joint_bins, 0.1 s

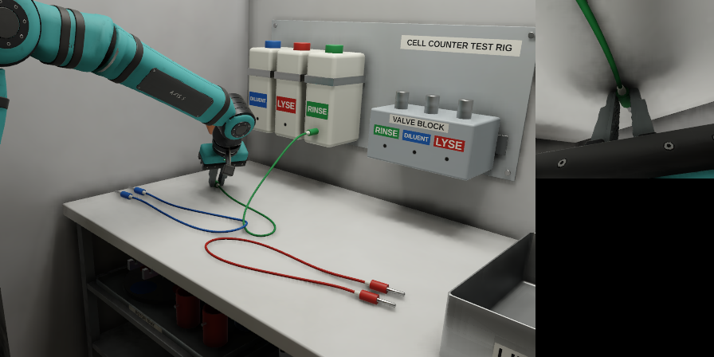R joints -18 13 103 36 55 -84, 733 327 18, 7 53 -85, -99 13 0, 15. Camera 167 -813 421, 51 81 -30, 85 -53 3

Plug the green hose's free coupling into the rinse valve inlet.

128 127 126 127 130 130 0
